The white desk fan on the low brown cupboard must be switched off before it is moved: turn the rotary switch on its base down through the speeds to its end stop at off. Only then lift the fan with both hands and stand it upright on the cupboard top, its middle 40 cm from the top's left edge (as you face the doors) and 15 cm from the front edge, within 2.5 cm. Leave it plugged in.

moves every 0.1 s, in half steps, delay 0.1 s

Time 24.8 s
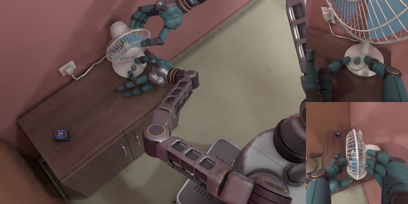C570 R477884480422557472462493592070t500449731i537546734m500547734r463547735e618760461 L467945464418542539543499590049t500541732i537344714m500464735r463346715e499855340

L500494497502502501500i500495496r500493494
L500492497503508502500i500498498
L498488496503516505500i500494495r500498498
L497484495505524507500i500496496
L494480495508532509500i500498498
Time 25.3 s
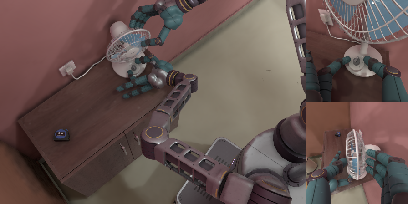C570 R477884480422557472462493592070t500449731i537546734m500547734r463547735e618760461 L467944464420539546550499587047t500539732i537337707m500464735r463336707e496853338

L491480498508536509500
L489478504509538512500
L486476517509536512500
L480480525508534509500
L475482539507528508500
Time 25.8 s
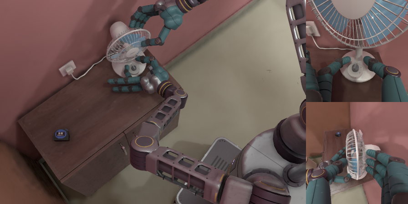C570 R477884480422557472462492592070t500449731i537546734m500547734r463547735e618760461 L465939468435528571574500567047t500539732i537336707m500464735r463336706e487846326

L469484539503520505500
L476490537502510501500
R504496501 L482492524
hold
hold
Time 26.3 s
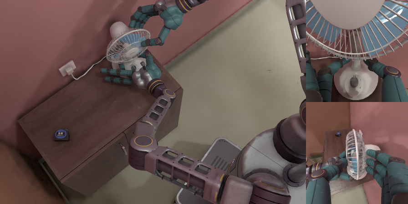C570 R477884480422557472462493592070t500449731i537546734m500547734r463547735e618760461 L459938477443524579581500558047t500539732i537336707m500464735r463336706e485844326

hold
hold
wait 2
R503496502 L502496501
hold
hold
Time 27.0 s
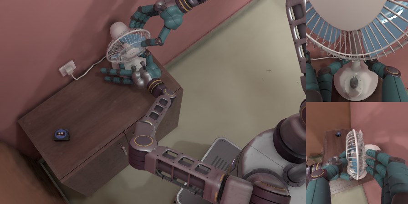C570 R477884480422557472461493592070t500449731i537546734m500547734r463547735e618760461 L459937477443525579581500558047t500539732i537336707m500464735r463336706e486844326

hold
Rt500518497i500491498m500491499r500490498 L499496492t500495500m500505500
Rt500519496r500489497 L499496489
Ri500490498 L497496490t500495500m500505500
Rt500520496m500491498 Lt500495500m500505500
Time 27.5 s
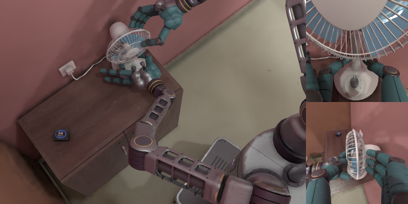C570 R477884480423557472461493592069t500449732i537546734m500546735r463547734e618760461 L459937476443525579581500558039t500535732i537336707m500468735r463336706e485843325

Lt500495500m500505500
Lt500495500m500505500
Lt500495500m500501500
Lt500495500
Lt500495500
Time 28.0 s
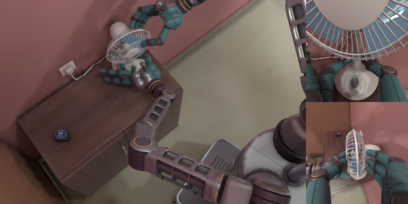C570 R477884480422556472461493592069t500449732i537546734m500546735r463547734e618760461 L459937476443525579581500558028t500528732i537336707m500472735r463336706e485843325

Lt500497499i500501501m500508498r500501501
Lt500491496i500507506m500520493r500508507
Lt500484493i500510508m500530488r500510508
Lt500483492i500510508m500530487r500510508
Lt500482493i500510508m500530488r500510508
Li500510507r500510507
